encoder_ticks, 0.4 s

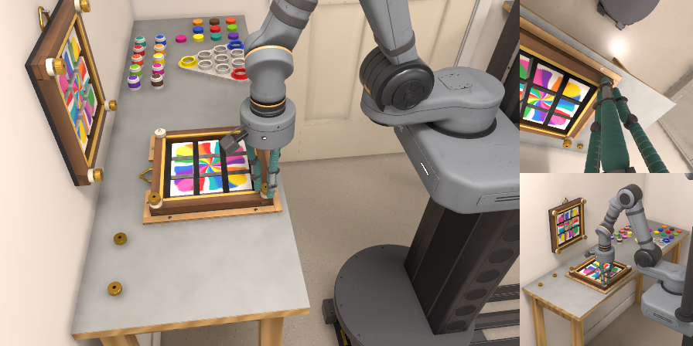R joints -5 0 15 141 -7 28 103, 452 35 54, 0 0 -100, -96 26 0, 22. Torso joints 702. Camera 544 667 700, -9 -72 -69, -99 12 0
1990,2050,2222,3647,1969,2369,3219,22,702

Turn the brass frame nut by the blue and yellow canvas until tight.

1942,2130,2224,3643,1972,2370,3470,13,702
